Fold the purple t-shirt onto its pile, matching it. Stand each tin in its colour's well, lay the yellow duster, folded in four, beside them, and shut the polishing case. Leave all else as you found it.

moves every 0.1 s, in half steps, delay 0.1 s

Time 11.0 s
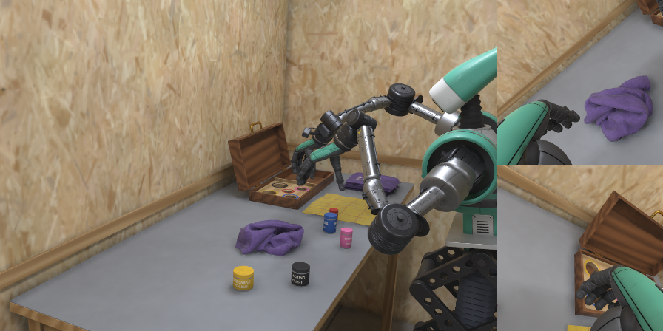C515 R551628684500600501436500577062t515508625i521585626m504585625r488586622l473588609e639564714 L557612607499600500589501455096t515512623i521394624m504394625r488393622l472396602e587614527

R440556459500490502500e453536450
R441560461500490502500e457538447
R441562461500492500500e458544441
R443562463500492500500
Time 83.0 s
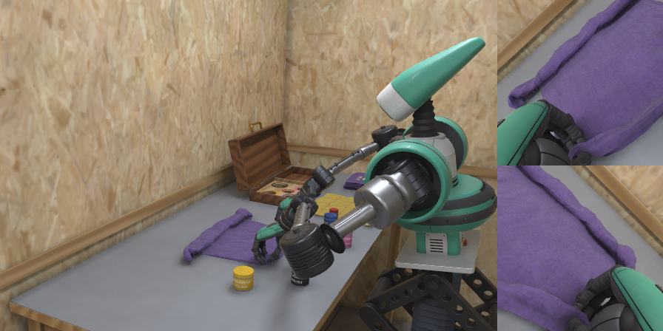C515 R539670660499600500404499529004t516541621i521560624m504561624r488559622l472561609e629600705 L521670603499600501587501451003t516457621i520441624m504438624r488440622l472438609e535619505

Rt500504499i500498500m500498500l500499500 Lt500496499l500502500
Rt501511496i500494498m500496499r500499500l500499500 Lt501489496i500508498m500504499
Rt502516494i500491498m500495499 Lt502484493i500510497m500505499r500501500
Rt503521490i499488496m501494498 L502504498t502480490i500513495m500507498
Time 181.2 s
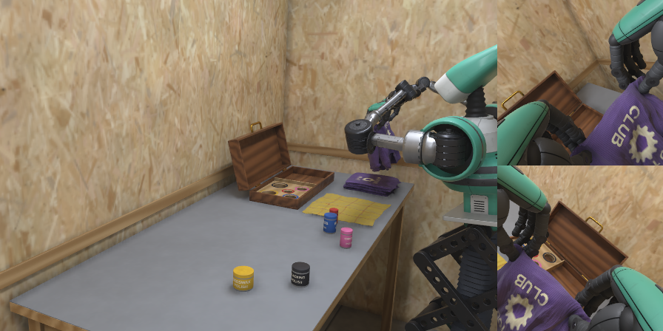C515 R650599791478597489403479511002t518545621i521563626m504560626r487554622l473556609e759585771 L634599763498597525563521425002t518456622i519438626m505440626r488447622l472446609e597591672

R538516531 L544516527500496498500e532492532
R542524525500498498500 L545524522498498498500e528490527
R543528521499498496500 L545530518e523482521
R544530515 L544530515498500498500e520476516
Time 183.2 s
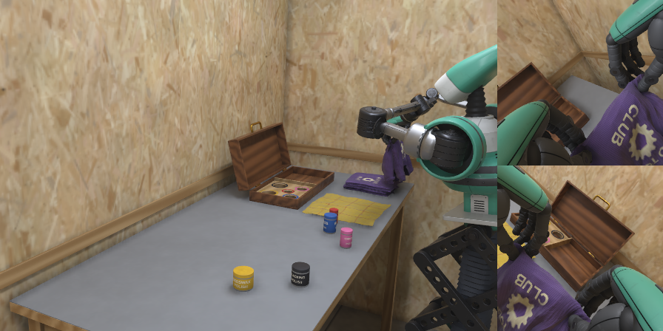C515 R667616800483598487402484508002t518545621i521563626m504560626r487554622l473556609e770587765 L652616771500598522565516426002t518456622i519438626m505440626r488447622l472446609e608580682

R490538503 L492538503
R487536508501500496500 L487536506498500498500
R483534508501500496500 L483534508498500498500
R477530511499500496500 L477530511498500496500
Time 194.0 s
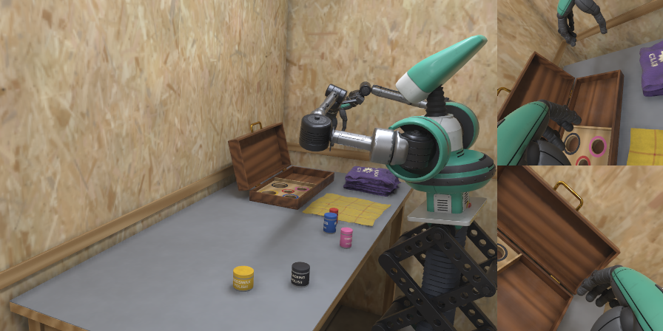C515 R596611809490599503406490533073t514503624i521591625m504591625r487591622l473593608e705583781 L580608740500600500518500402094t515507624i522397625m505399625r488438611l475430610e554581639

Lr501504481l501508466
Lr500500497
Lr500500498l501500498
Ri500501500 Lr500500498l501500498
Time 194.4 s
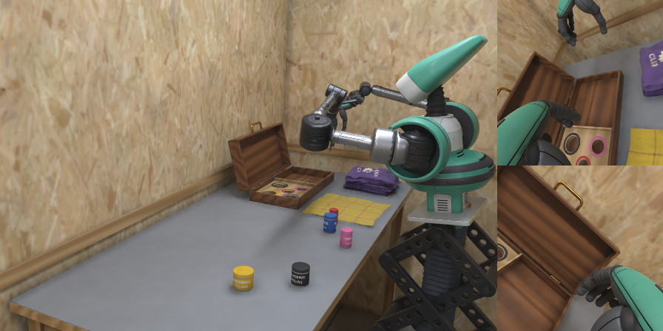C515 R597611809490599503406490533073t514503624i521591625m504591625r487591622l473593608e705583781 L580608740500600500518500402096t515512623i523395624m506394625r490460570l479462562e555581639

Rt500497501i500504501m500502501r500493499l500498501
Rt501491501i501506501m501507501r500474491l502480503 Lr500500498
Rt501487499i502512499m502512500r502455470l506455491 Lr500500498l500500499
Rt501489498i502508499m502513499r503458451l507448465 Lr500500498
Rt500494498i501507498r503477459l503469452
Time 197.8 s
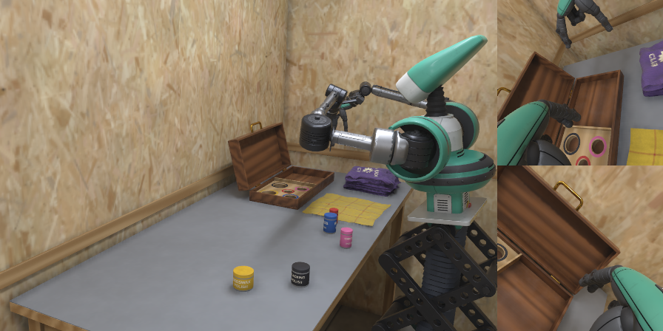C515 R597611809490599503406490533096t515488623i524605624m506606625r490540566l478539560e705583781 L580608740500600500518500402096t515512623i523395624m506394625r490460567l479461559e554581639

R493502479t500517501i500485501m500487500 L471506465500490500500
R492504471500496498500t500514500i500487500m500487500 L459508449500486500500m500505500
R489504461500494498500t500507500i500495500m500487500 L447512434500482500500m500505500
R488506455500494498500t500505500i500495500m500495500 L440514425500480500500t500498500i500501500m500501500
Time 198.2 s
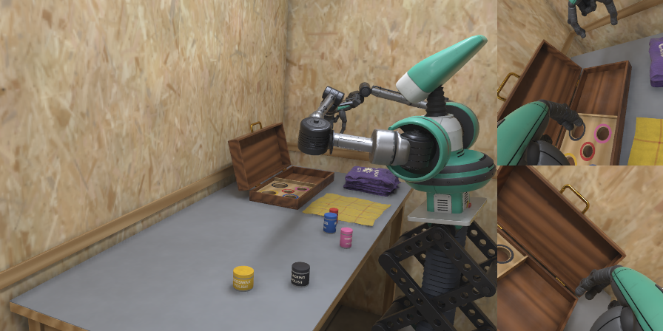C515 R595612805490600503406490532071t515506624i524589625m506593625r490540566l478539560e705583782 L575610734500600500524500403086t515503624i523404625m506399625r490460567l479461559e553582632

R486506453500494498500i500496500m500495500 L436514422500480500500t500500501m500503500e497506416
R486506453500494498500t500504500i500498500m500499500l501500499 L436516422498480500500
R488506455500494498500t500509500i500497500m500496500r500500498l501501498 L436514424498478500500t500501500
R488508455499494496500t500501500i500499500m501500500r500501500l501500500 L436516424498478500500
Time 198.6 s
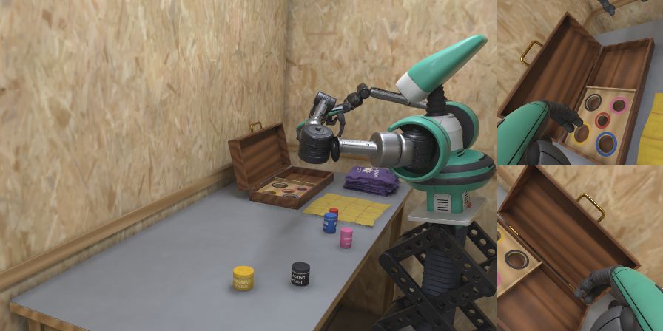C515 R592613795492600502404492527059t515511624i524584625m506586625r490540566l479539560e703583782 L560613716500600500540500408083t515502625i523404625m506404625r490460567l479461559e552584615

R486506455498494496500t500497500m500498500r500500501 L436514422500480500500
R486506453498494498500m500499500r500500501l500500501 L438516421500480500500
R488508451500494498500 L438514421500478500500
R490508451500492498500 L441514421498478500500e527498428
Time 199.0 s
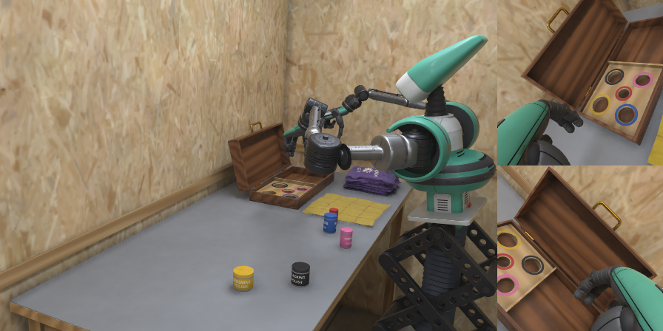C515 R590615786494600501403494524057t515511624i524583625m506584625r490540566l479539560e700583782 L548616702500600501552501414083t515503624i523404625m506404625r490460567l479461559e555587598

R489510447500492498500 L445514418498478500500
R489512443500492498500 L449514416498478500500
R490512439500492498500e486490502 L452514411500478500500
R492514437500490498500e486494502 L456512409500478500500
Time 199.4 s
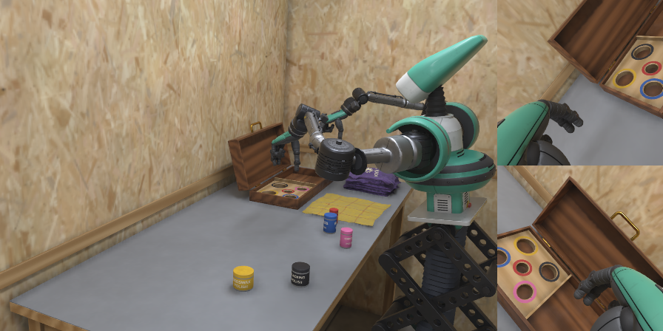C515 R587617774495600501402495518058t515510624i524583625m506584625r490540566l479539560e697583783 L535620683500600500566500425083t515503624i523404625m506404625r490460567l479461559e561588583

R494514434500490498500e478496501 L462512408500476500500
R494516434500490498500e480502503 L462512408498476500500
R491514433500490498500e478496503 L462512408498476500500
R493518432498490498500 L462514406500476500500
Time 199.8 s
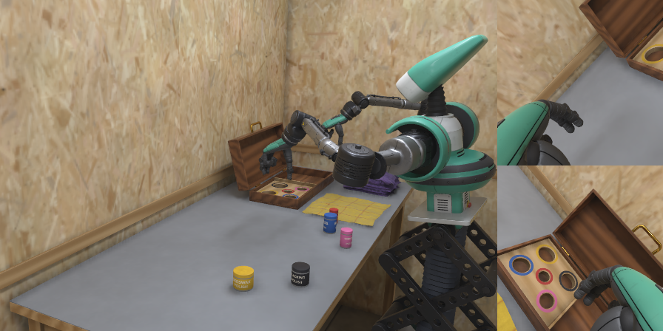C515 R586620760497600501401496511058t515510624i524583625m506584625r490540566l479539560e693582783 L527622664500600500578500437083t515503624i523404625m506404625r490460567l479461559e571588570

R491516433500490498500 L462514406500476500500
R493516432500490498500 L462512406498476500500
R493516430500490498500 L462512406498476500500
R493516432500490498500 L462512408500476500500
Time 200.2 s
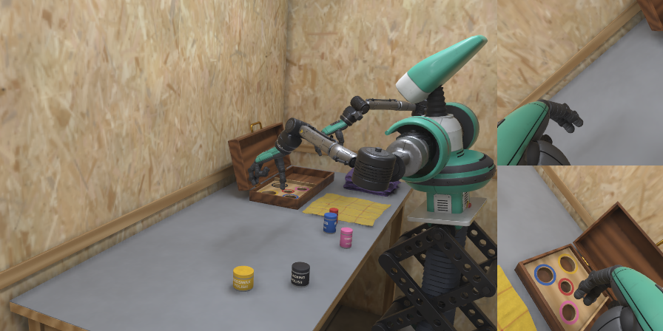C515 R584624746498600500400498504058t515510624i524583625m506584625r490540566l479539560e687582784 L519625645500600500587500451083t515503624i523404625m506404625r490460567l479461559e581587560

R493516432500490498500 L464514408500476500500
R493518432500490498500 L466516406500478500500
R495520430500488498500e459496493 L470518405498478500500e542500481
R497522430500488498500e457496493 L476522406498476500500e538502481
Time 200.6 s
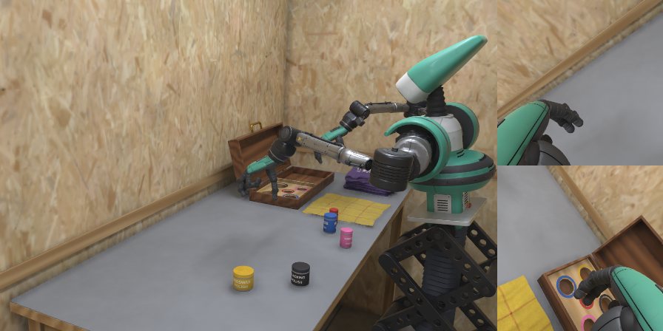C515 R583627734499600500400499497058t515510624i524583625m506584625r490540566l479539560e678582783 L512628628500600501594500465083t515503624i523404625m506404625r490460567l479461559e591586555

R499524430500488500500e457500491 L482524406500476500500e540500483
R501528427498488500500e454508490 L488528403500476500500
R503530425498486500500e454506488 L492530404500478500500
R503530425500486500500e450510484 L494532404498478500500
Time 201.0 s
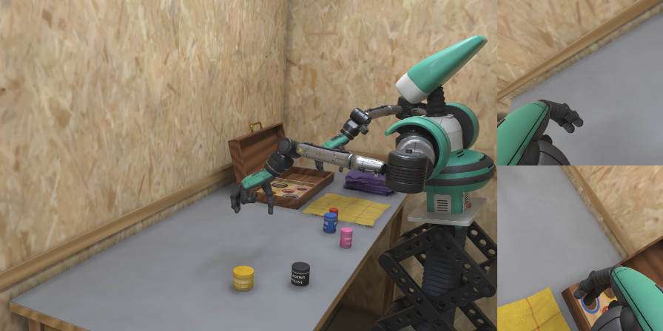C515 R582633717500600500401500487058t515510624i524583625m506584625r490540566l479539560e669582781 L508634606500600500599500483083t515503624i523404625m506404625r490460567l479461559e599586551

R503530425500486500500e447512483 L496532404498478500500
R503532425500486500500e447514481 L498534404500476500500
R503530425500486500500e447514479 L496534406500478500500
R501528427500488500500e446514475 L494530406500478502500
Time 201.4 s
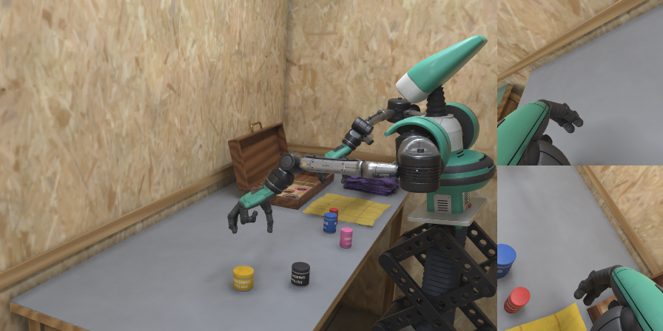C515 R583640702500600500403500477058t515510624i524583625m506584625r490540566l479539560e658584778 L506641586501600501600499499083t515503624i523404625m506404625r490460567l479461559e606585548

R504528435498488500500e455516476 L497528414498480500500
R501522445498490502500 L497524428498482500500
R501516462 L498516450498488500500
R501510476500496500500 L500510470500492500500
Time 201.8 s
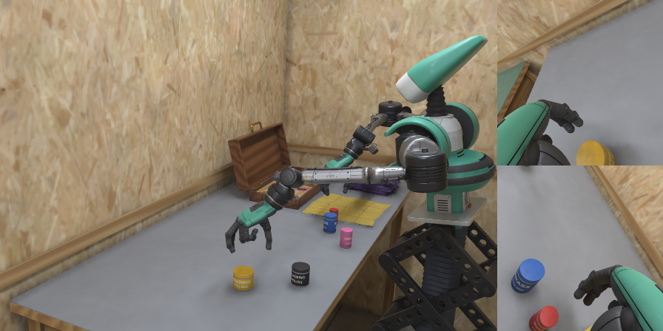C515 R583645689500600500405500470058t515510624i524583625m506584625r490540566l479539560e648587772 L505647569500600500599500513083t515503624i523404625m506404625r490460567l479461559e610584548

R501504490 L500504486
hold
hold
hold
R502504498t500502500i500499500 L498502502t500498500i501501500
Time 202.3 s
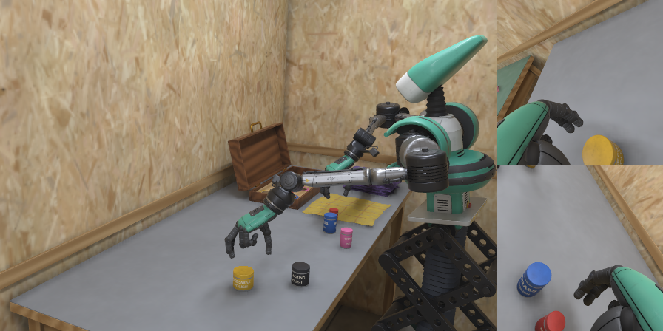C515 R583646687500600500405500468058t515510624i524583625m506584625r490540566l479539560e645588771 L505647566500600500599500515083t515503624i523404625m506404625r490460567l479461559e610584548

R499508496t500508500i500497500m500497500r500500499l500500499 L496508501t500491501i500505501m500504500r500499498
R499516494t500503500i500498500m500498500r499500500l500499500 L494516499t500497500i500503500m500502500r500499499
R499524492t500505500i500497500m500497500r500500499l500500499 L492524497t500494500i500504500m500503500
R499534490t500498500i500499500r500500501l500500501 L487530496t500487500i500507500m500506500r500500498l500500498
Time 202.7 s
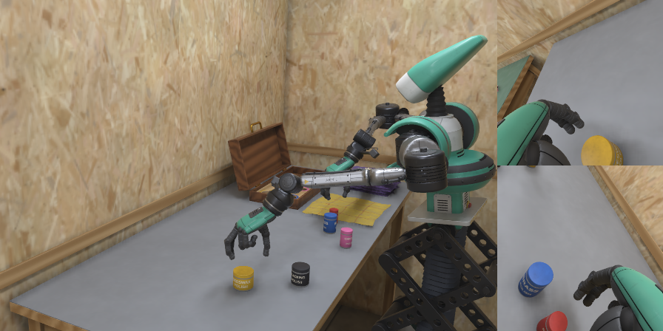C515 R583648686500600500405500468051t515515624i524581625m506582625r490540566l479539559e645589770 L505649566500600500599500515075t515497625i523408626m506407625r490460566l479461559e609584548

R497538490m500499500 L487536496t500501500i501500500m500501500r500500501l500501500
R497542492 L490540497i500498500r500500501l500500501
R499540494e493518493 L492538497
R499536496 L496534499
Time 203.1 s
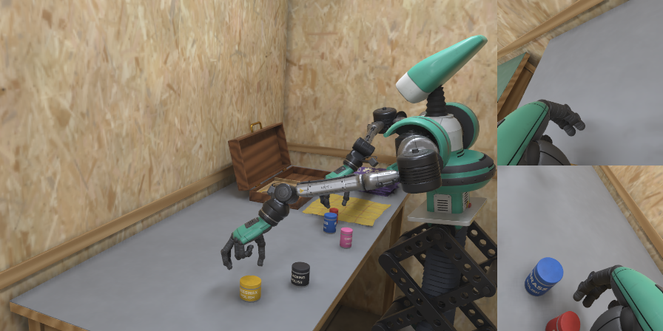C515 R583655684500600500405500468052t515514624i524580625m506580625r490540566l478539560e643594769 L502657565501600500599499515070t515495625i524410626m506409625r490460566l479461559e606585549

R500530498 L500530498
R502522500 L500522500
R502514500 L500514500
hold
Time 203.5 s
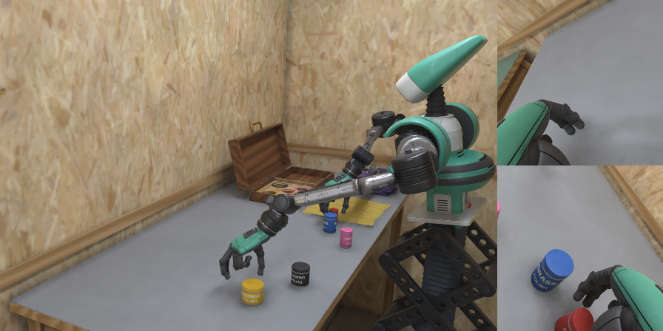C515 R583662683500600500405500468052t515513624i524580625m506580625r490540567l478539560e642597768 L501663565501600500599499515075t515498625i524409625m506408625r490460566l478461560e603585549

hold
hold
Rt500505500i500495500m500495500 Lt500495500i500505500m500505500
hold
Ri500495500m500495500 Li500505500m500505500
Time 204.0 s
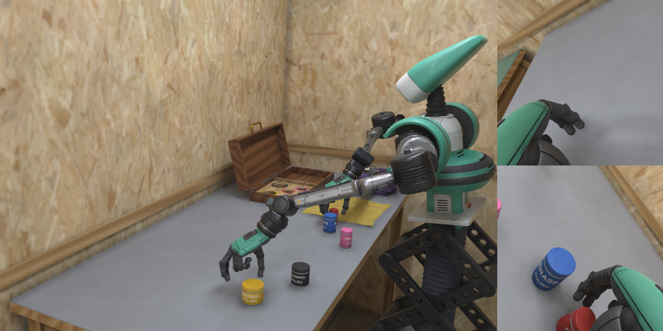C515 R583663683500600500405500468052t515513624i524580625m506580625r490540567l478539560e642598768 L501664565500600500599500515074t515498625i524409625m506408625r490460566l478461560e603585549

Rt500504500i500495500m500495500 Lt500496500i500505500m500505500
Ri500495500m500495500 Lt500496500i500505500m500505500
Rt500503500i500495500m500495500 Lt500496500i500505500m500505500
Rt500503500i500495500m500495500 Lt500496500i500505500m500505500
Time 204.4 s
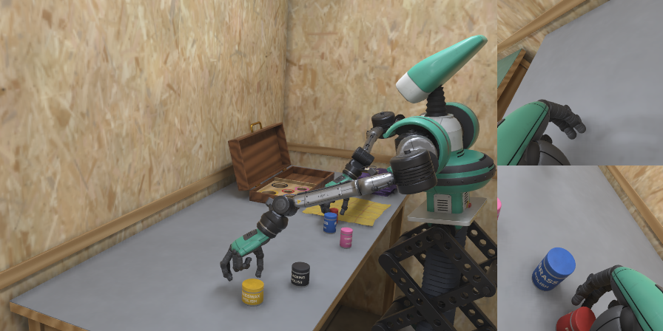C515 R583663683500600500405500468038t515520624i524572625m506572625r490540567l478539560e642598768 L501664565500600500599500515060t515491625i524417625m506416625r490460566l478461560e603585549

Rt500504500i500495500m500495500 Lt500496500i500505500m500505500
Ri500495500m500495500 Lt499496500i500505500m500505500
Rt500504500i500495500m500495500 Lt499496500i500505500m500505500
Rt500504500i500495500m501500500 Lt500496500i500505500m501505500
